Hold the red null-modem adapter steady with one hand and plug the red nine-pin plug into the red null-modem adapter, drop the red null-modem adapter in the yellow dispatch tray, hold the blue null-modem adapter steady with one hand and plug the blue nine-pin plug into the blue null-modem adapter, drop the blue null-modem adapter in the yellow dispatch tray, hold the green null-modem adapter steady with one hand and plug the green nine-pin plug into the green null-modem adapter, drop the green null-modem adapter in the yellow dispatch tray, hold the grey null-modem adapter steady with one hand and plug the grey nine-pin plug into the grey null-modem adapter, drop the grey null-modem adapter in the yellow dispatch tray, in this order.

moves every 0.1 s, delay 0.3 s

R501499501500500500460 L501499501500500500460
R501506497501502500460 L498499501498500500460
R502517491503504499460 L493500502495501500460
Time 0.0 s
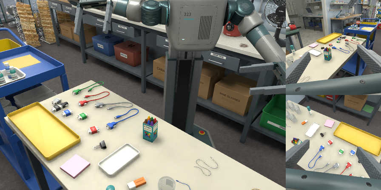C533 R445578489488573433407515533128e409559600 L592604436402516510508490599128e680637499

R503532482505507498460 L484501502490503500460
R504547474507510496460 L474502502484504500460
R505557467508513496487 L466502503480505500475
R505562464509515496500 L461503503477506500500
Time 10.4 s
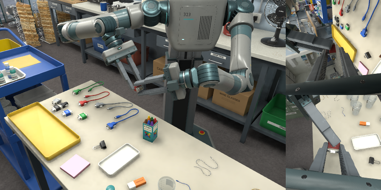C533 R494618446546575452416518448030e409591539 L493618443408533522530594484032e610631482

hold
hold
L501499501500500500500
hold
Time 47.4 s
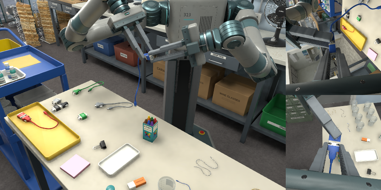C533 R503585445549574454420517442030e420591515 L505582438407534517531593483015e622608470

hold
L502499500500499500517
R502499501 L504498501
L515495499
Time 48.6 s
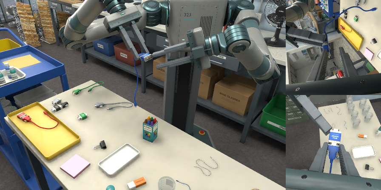C533 R497585445546575453416519449030e417589519 L508588437408534516532593483032e625611471

R423500501507527501500 L471542506
R423500501506527501500 L482526504
R423500501505527501500
R423501502504528500500
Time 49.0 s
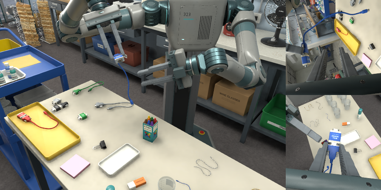C533 R474586444533580450406523474030e411585531 L495606439408534517531593483032e616621476

R422502502504528500500 L500501502
R422503502503528500500
R422503501502528500500
R422503501501528500500
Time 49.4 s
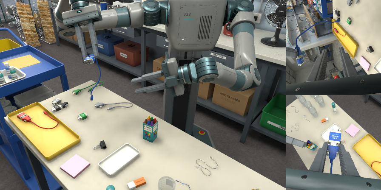C533 R450586444519583448403524503030e408581540 L491613440408534517531593483032e613624478

R423503501500528500500
R422503502499528500500
R423503502498528501500
R422503502497528501500
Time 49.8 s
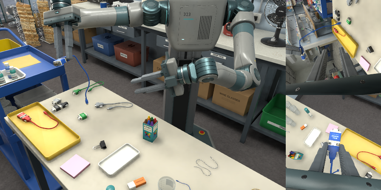C533 R426588444504585447408524532030e406578548 L490613440408534517532593483032e613624478

R423504502496528501500
R422504502495527500500
R423504502495527500500
R428508504495527500500
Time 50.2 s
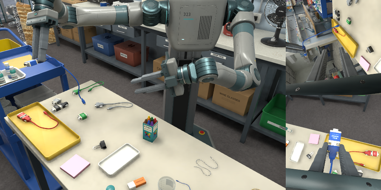C533 R402589444489584447421525557030e405576553 L490613440408534517532593483032e613624478

R437514506495528500500
R451526511496528499500
R466537515498528498500
R483550520500527497500
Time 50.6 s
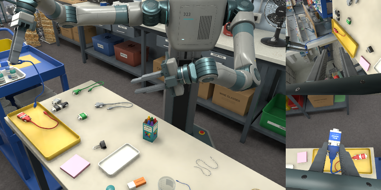C533 R378591445475582449441529575030e405576554 L490613440408534517532593483032e613624478

R497559524502527496500
R506565527503527495500
R511569528503527495500
R512570529503527496500
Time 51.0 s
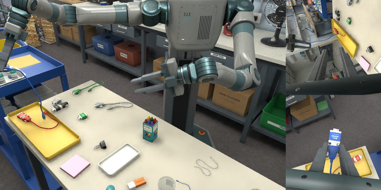C533 R365601448462581456466532588030e404575557 L490613440408534517532593483032e613624478

R512570529502527497500
R512570530502527497500
R513569529502527498500
R513569529502527499500
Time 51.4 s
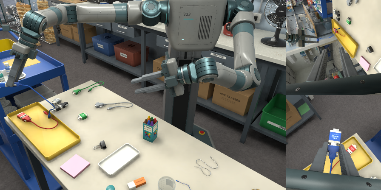C533 R367622456455584470493530595030e404574561 L491613440408534517532593483032e613624478

R513566527502526500500
R511558523501522501500
R508547518501516501500
R505536511500510500500
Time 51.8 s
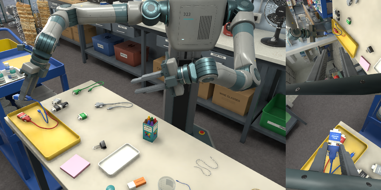C533 R370644464451586486521528594030e404577559 L490613440408534517532593483032e613624478

R503527506500505500500
R502518503
R502510502500501500515
R501503502500500500511
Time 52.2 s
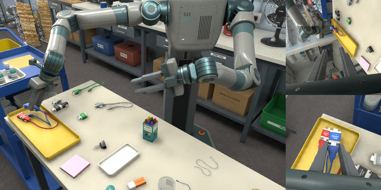C533 R373660470448586497539527588030e404583556 L490613440408534517532593483032e613624478

hold
hold
R501498501
hold
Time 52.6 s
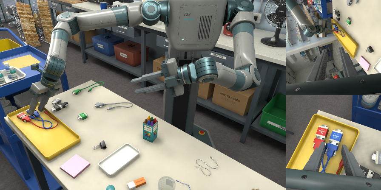C533 R373665471449586498541527587041e405585555 L490613440408534517532593483032e613624478

hold
R505484501
R509470501
R516456501501498500500
R522452501502495500500
R531461501504489499500
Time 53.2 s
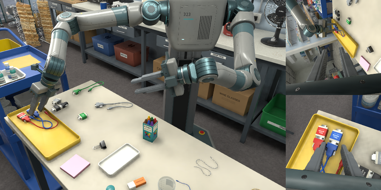C533 R373665471449586498541527587041e405585555 L490613440408534517532593483032e613624478

R538474500505484497500
R544488500507480496500
R546496500507477496500
R547500500508476497500
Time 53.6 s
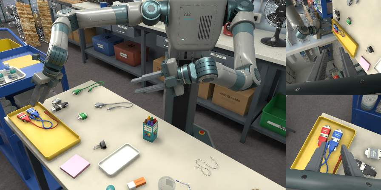C533 R379652471449586497537526589041e404581557 L490613440408534517532593483032e613624478

R546501499507475497500
R546502499507475497500
R546502499507475497500
R546502500506475498500
